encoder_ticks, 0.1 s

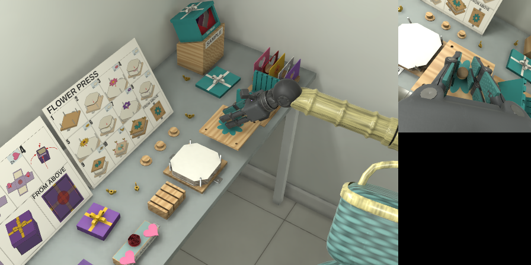R joints 68 60 116 102 83 51 -3, 862 -276 907, 56 49 -67, 66 -75 -1, 25. Torso joints 540. Base. Camera -182 441 2143, 60 -35 -72, -50 -87 0
2818,2735,3373,3212,2995,2630,2014,25,540,0,0,2048

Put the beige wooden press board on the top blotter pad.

2829,2715,3371,3251,2948,2646,2087,0,540,0,0,2048
